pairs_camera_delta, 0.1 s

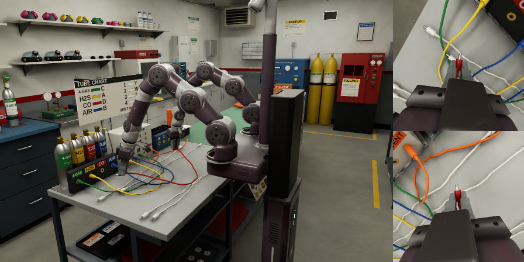R -127 93 1634, -13 85 51, 84 -18 51, 15. L -338 187 1288, -26 93 25, 3 -25 97, 15. Base. Camera 623, -2 -96 -28

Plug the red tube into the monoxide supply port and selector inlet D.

R: position x=-60 y=+7 z=-8 rotation rx=-1.6 ry=-11.2 rz=-2.3 grip=-14 | L: position x=-35 y=-7 z=+30 rotation rx=+1.8 ry=+11.2 rz=+3.2 grip=-15 | base forward=+0 left=+0 turn_left=+0.0
